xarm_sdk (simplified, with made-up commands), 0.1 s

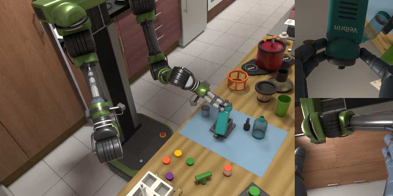R 337 -390 1186, -81 58 -2, -3 -8 -100, 126, tips 0 -75 146, 12 74 147, -12 74 147. L 673 -18 949, 94 -5 -34, -18 78 -61, 48, tips 0 32 144, 12 -34 147, -12 -32 146. Base. Camera 976 -772 1745, -53 53 -66, 79 60 -15
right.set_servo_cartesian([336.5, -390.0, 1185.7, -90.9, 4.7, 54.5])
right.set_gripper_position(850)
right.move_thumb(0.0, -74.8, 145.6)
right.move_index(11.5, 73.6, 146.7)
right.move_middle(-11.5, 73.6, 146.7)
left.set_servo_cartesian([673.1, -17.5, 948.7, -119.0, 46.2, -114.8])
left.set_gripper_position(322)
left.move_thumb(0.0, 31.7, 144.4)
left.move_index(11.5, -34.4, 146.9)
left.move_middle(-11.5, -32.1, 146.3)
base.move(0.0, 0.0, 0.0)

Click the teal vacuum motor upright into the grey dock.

right.set_servo_cartesian([336.4, -390.3, 1185.6, -90.9, 4.8, 54.5])
left.set_servo_cartesian([664.6, -2.0, 965.9, -135.7, 61.4, -135.4])
left.set_gripper_position(219)
left.move_thumb(0.0, -1.7, 130.8)
left.move_index(11.5, -3.3, 136.9)
left.move_middle(-11.5, -5.0, 137.8)
